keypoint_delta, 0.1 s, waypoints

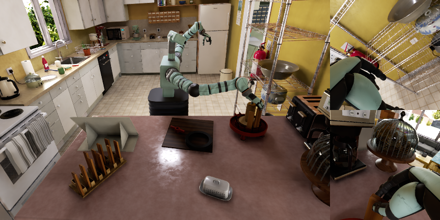R 570 635 1080, 49 87 8, 24 -5 -97, 6, tips 14 30 104, 20 49 105, 6 47 105. L 403 422 2041, 0 100 0, -98 0 -21, 39, tips 13 -4 105, 13 -75 105, 5 -36 62. Base. Camera 879, -3 50 87, 100 5 0

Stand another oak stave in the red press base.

R497527502501500496498501507t501514495i499493497m500493497 L500500500496500499505500501t500500500i500500500m500500500 B500500500
